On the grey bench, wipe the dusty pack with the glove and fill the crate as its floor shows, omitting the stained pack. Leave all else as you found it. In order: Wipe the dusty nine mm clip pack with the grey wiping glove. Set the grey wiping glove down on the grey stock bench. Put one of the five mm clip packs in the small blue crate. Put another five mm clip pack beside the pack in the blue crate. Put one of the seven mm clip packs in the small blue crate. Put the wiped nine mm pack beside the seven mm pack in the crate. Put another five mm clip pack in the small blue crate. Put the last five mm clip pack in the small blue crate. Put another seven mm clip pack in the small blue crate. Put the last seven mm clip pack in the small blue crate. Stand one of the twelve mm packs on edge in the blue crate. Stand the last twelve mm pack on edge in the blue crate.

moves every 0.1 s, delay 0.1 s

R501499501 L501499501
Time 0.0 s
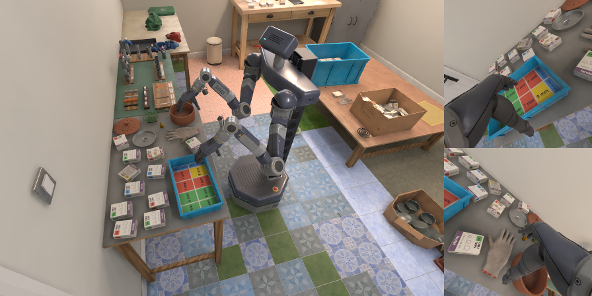C548 R451715522500600500404500473096t515488623i521606624m504606625r487607622l472604602e530716523 L483725440500600500596500528096t515512623i521394624m504394625r487393622l472396602e564723424

R501497501 L501497501
R501492502e499492500 L501491501e500492500
R500484502e500484500 L500483502e500484500
R501477502e499478500 L501477502e499478500
R501473501e497476499 L501473502e497476499
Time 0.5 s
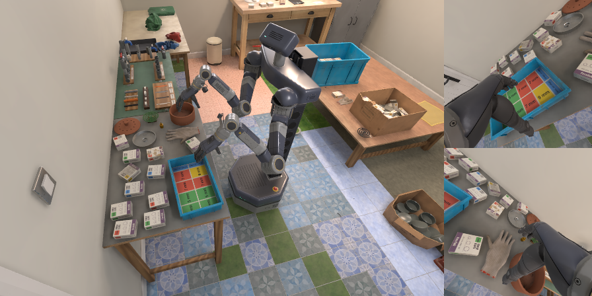C548 R451710522500600500404500473096t515488623i521606624m504606625r487607622l472604602e530713523 L482720440500600500596500528096t515512623i521394624m504394625r487393622l472396602e564719424

R501477501e498479500 L501476501e498479500
R500480501e499480500 L500479501e499480500
R501481501e500481500 L500481501e500481500
R501480502e500480500 L501480501e500481500
R501479502e499480500 L501479501e500481500
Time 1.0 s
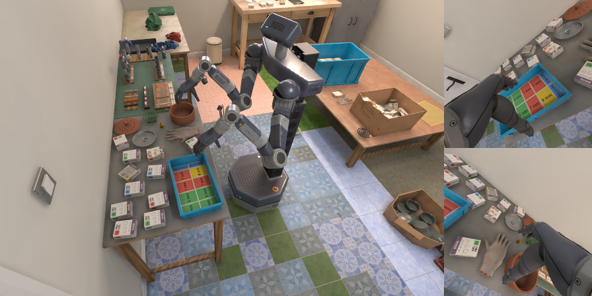C548 R451698522500600500404500473096t515488623i521606624m504606625r487607622l472604602e530701523 L482708440500600500596500527096t515512623i521394624m504394625r487393622l472396602e563707423

R501480501e499481500 L501480502e500481501
R501483501e501483501 L501483502e501483501
R500489501e502487501 L501489502e503487502
L501495501
R501499502
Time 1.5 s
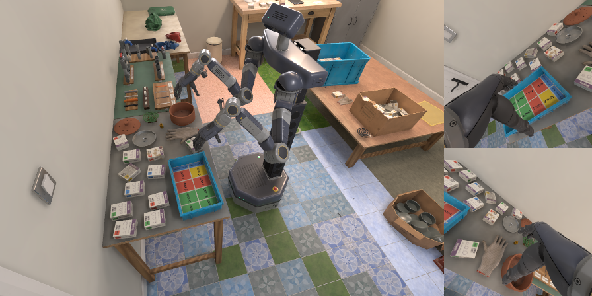C548 R451690522500600500404500473096t515488623i521606624m504606625r487607622l472604602e530691523 L483700440500600500596500528096t515512623i521394624m504394625r487393622l472396602e564698424

hold
hold
hold
hold
R500497501499500501500
R497494501499501502500
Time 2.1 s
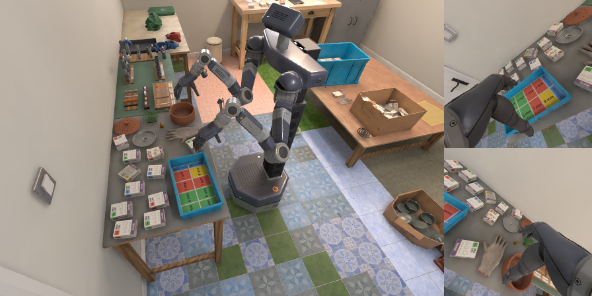C548 R451690522500600500404500473096t515488623i521606624m504606625r487607622l472604602e530691523 L483700440500600500596500528096t515512623i521394624m504394625r487393622l472396602e564698424

R493489502498502504500e490502504
R490484502497502506500e486505506
R487480501496502508500e485505507
R486475500496502510500e481504509
R485472501495502511500e478505512
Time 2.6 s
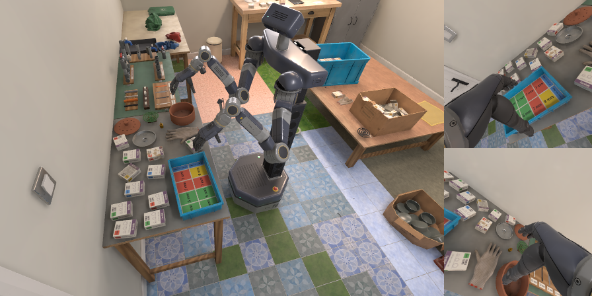C548 R445682522489599496404488476096t515488623i521606624m504606625r487607622l472604602e525692525 L483700440500600500596500528096t515512623i521394624m504394625r487393622l472396602e564698424

R485470500495502512500e476506514
R485469499495501513500e474506517
R487471497496500512500e472507520
R488473495496500512500e471507523
R490476493497499512500e471507526
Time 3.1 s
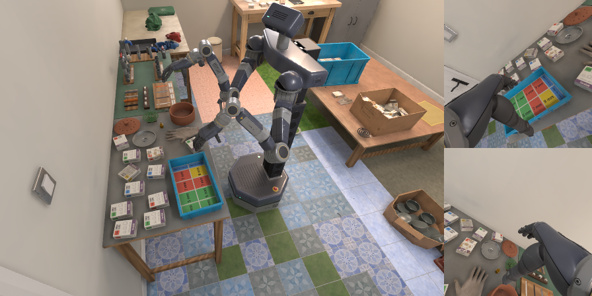C548 R436666520467594489408465480096t515488623i521606624m504606625r487607622l472604602e512695534 L483700440500600500596500528096t515512623i521394624m504394625r487393622l472396602e564698424

R493482491498498510500e472507529
R494490490499497508500e473508532
R495498489500496506500e474507534
R496508488501495504500e476507536
R497518489502495501500e479507538
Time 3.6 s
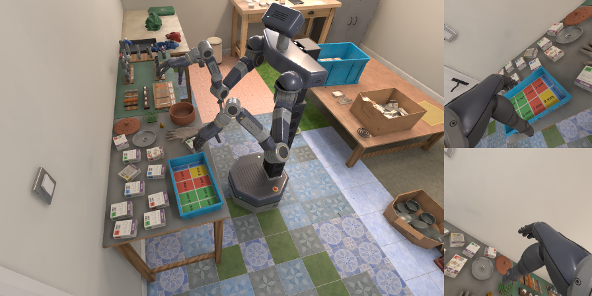C548 R431660514453587486416451476096t515488623i521606624m504606625r487607622l472604602e497699550 L483700440500600500596500528096t515512623i521394624m504394625r487393622l472396602e564698424

R498527491503496499500e482506539
R498535494503496496500e485505540
R499543497503497493500e488505539
R500548502504498491500e490504538
R501552506504499490500e493504537
